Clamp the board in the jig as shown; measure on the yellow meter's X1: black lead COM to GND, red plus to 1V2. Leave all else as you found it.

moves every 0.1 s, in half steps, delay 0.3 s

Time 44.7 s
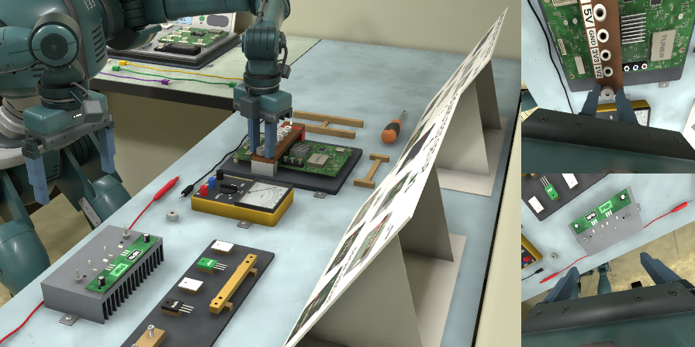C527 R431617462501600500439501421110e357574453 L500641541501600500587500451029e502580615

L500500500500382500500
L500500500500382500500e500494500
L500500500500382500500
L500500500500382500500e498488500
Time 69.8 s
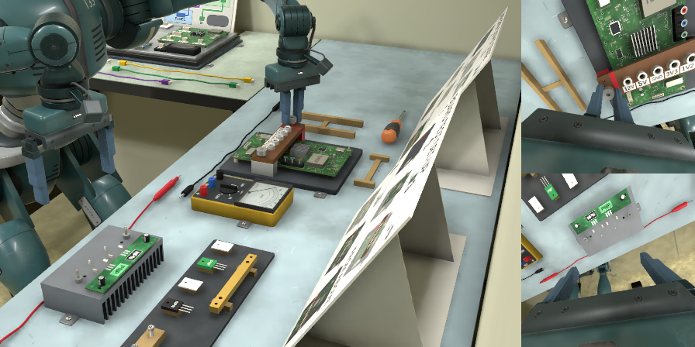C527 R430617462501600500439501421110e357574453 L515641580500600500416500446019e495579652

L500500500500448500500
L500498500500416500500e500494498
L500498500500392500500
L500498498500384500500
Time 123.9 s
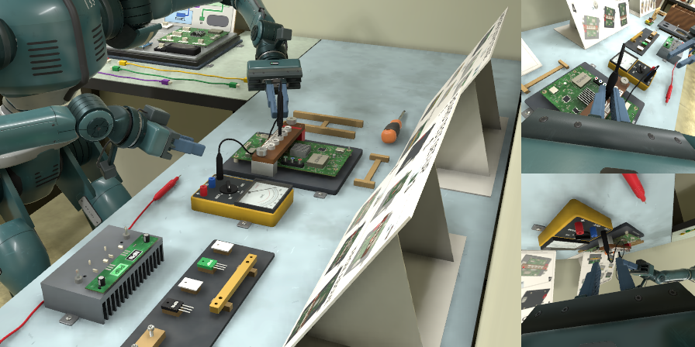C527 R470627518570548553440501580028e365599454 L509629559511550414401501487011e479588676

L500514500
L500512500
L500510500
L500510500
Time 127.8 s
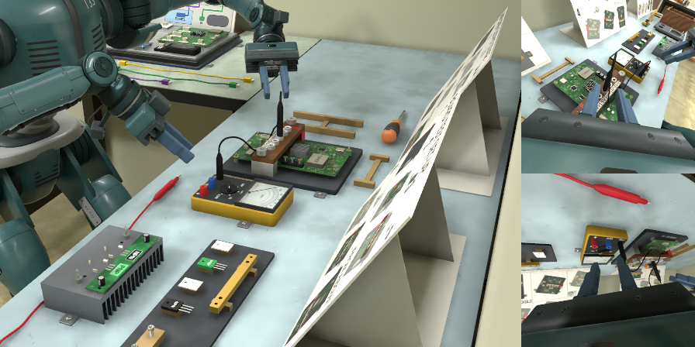C527 R466630514563578501498500600031e382594457 L507622571511550414401500487028e468590685

R472512497514566539500
R470514499518566537500
R472514503523566533500
R474516505527564531500
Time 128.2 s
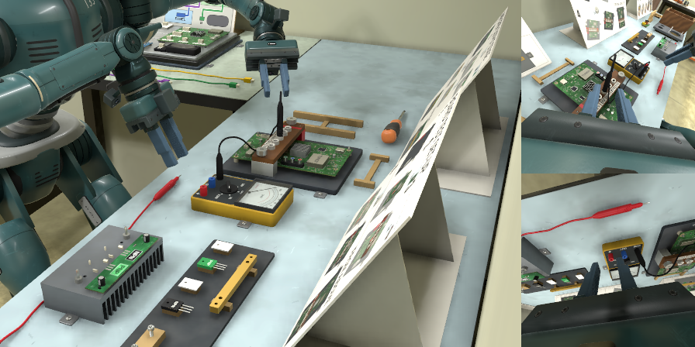C527 R460632513533593484546499589031e396590463 L507622571511550414401500488028e468590685

R478516509531564527500
R481518513533566523500
R483522517535566518500
R487524519539564514500
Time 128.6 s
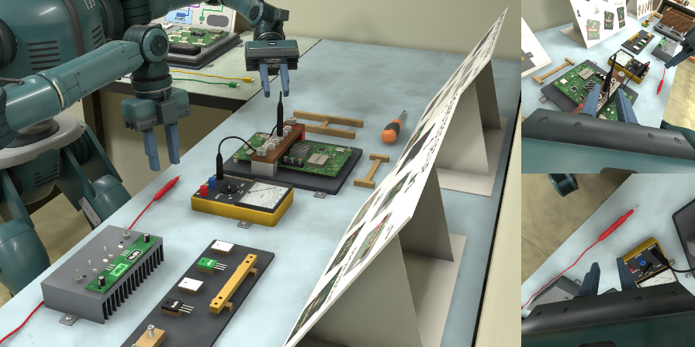C527 R455636514504600495583499556031e399594466 L507622571511550414401500488028e468590685

R493526522540564508500
R499526522540566502500
R503526524536560498500
R505526522534554497500
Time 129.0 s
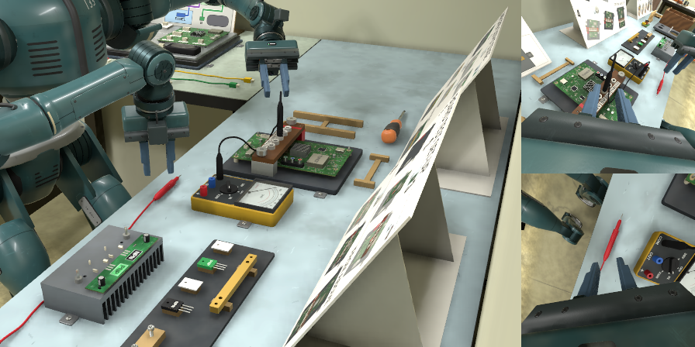C527 R452641518498597524600500510031e393603463 L507622571511550414401500488028e468590685

R505520518526540495500
R504514510516526495500
R502508506508514498500
hold
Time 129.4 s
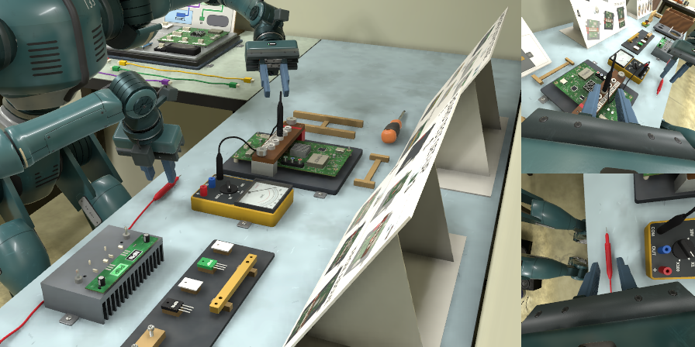C527 R453646522514588544595500470031e382612461 L507622571511550414401500488028e468590685

R500500500
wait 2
R500502500500500500491
R500506504
R500510506
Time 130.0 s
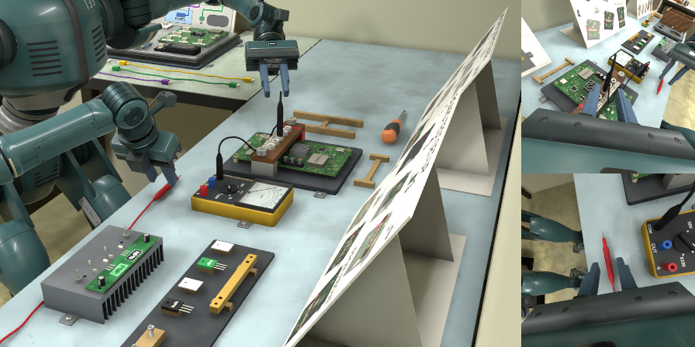C527 R453647523518587547593500464031e380614460 L507622571511550414401500488028e468590685

R500510506
R500510506
R502510506500502500500
R502510506
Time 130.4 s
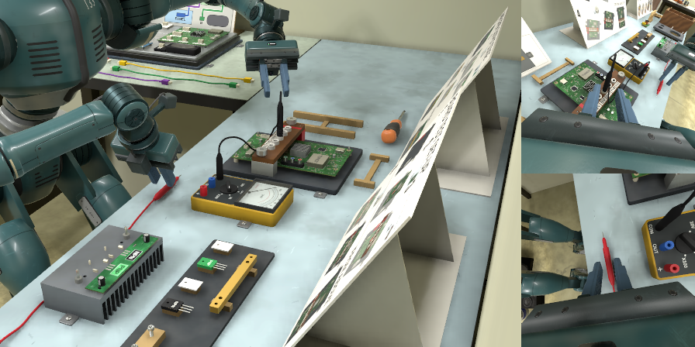C527 R453649524518587546593500464022e380614461 L507622571511550414401500488028e468590685

R502508506
R502508506
R502510506
R502510506
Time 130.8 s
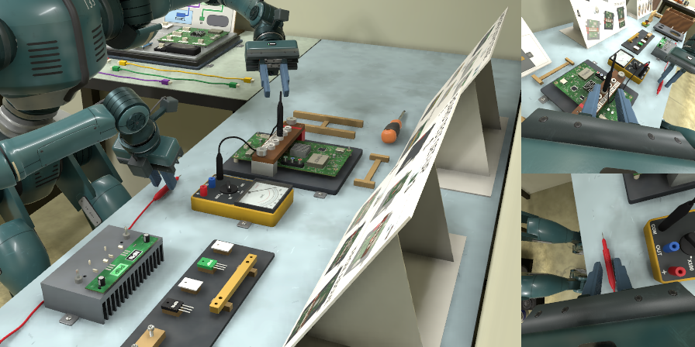C527 R453651525518587546593500463022e380615461 L507622571511550414401500488028e468590685

R502510504
R502510504
R500510504
R500500500
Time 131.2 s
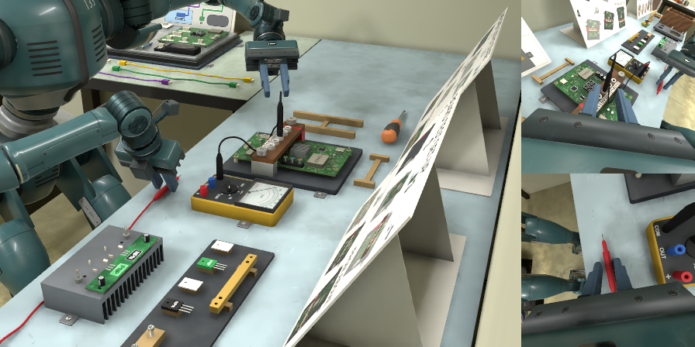C527 R454653526518587546593500463022e381617462 L507622571511550414401500488028e468590685

hold
hold
hold
hold
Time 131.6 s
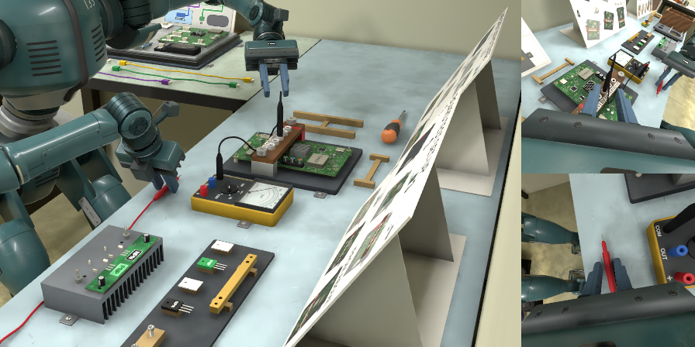C527 R454653526518587546593500463022e381617462 L507622571511550414401500488028e468590686

hold
R500500500500500500478
hold
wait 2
R498492500
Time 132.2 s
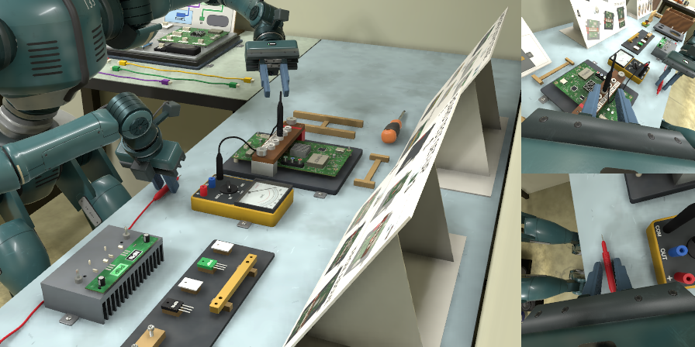C527 R454653526518587546593500463013e381617462 L507622571511550414401500488028e468590686

R498474500
R498456504500492500500
R495448516498476500500
R495448534494460500500
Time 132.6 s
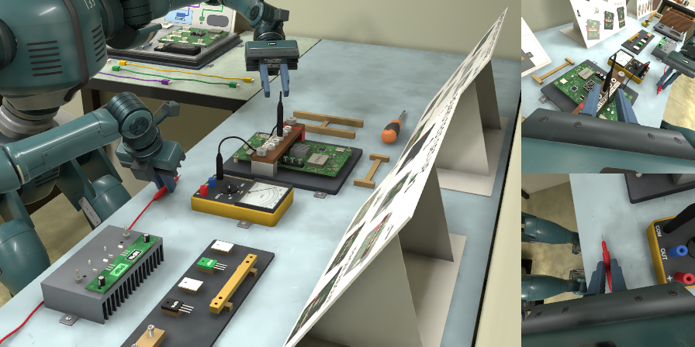C527 R454652526518587546593500463011e381616462 L507622571511550414401500488028e468590685

R497450558488448503500
R501452574482442503500
R506458584476444499500
R510464588472448495500
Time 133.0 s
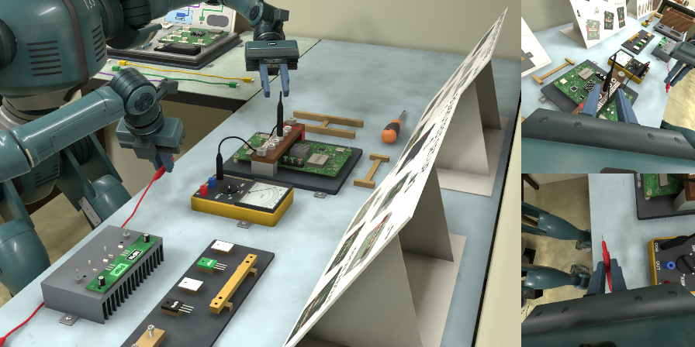C527 R453641532508588546599499484011e393609465 L507622571511550414401500488028e468590685

R518468587468450491500
R529470577461452486500
R541472560459454480500e570418599 Le500500502
R554476540457456476500e548408590
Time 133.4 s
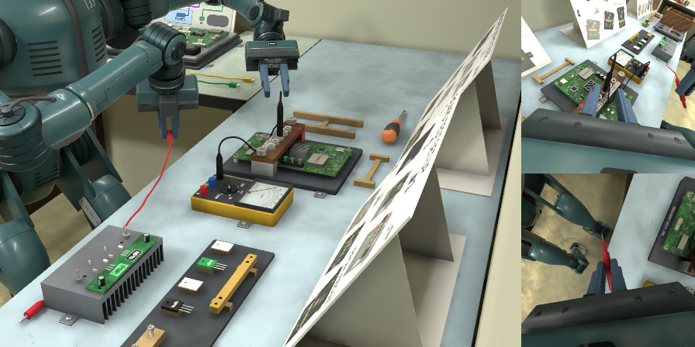C527 R455632550493596529597500525011e416597482 L507622571511550414401500488028e468590685

R569478513457460472500e529414577
R580480492458462466500e514438555
R587482476460462462500
R591482464462464458500
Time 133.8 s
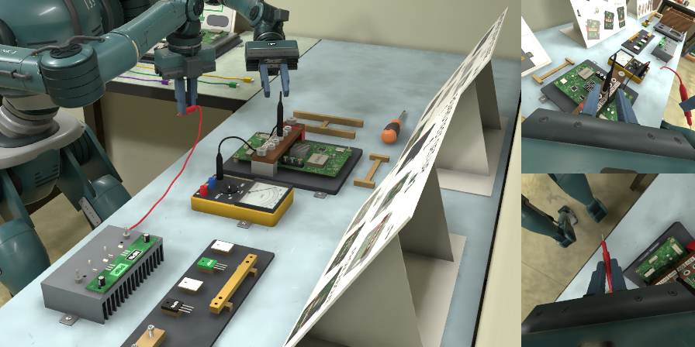C527 R465626562503600495582500557011e427579501 L507622571511550414401500488028e468590685

R590484458464466456500
R588488458466468451500e494486490
R582492460470468449500e493498480
R571496467472470449500e493502478
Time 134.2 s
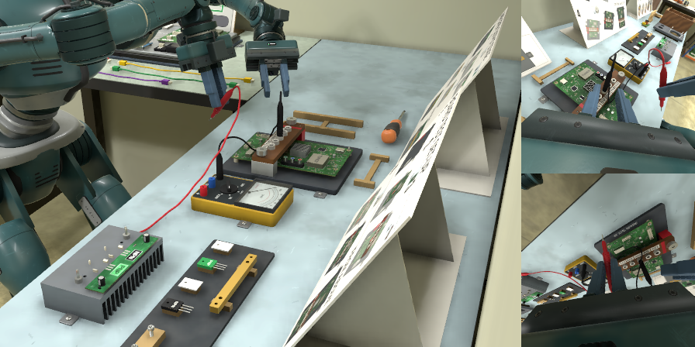C527 R484622556535589471564500577011e428571507 L507622571511550414401500488028e468590685

R555500478478474453500
R538506488484480463500
R520516493493490480500
R508520498498496492500
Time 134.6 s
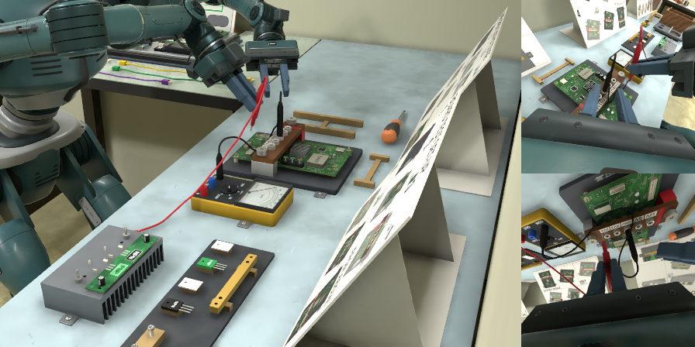C527 R500620548570562464545501589011e426570504 L507622571511550414401500488028e468590685

R502512500
hold
hold
hold
